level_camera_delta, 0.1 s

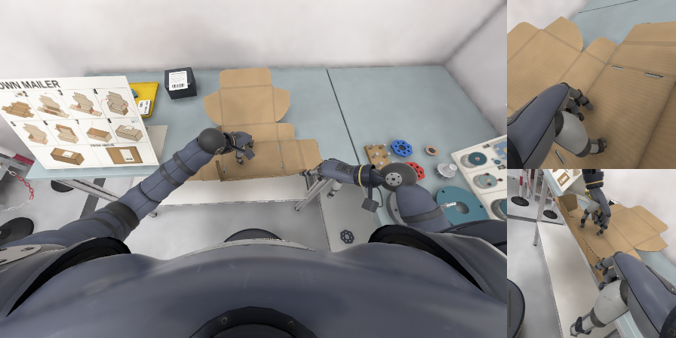R 210 559 217, -25 97 -3, -76 -17 63, 71, tips 15 -12 123, 15 103 124, 6 43 75, -10 40 66, -21 39 60. L -27 581 346, 12 99 -6, -45 0 -89, 36, tips 15 -11 124, 15 -80 125, 6 -44 74, -10 -40 66, -21 -39 59. Base. Head -2 64. Camera 1448, 0 90 44, 100 0 0

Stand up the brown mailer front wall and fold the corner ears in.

R483496534500500500501t500500500i500503499m500500500r500500500l500500501 L499517499500500499485t502491500i500504500m500500500r500500500l500500499
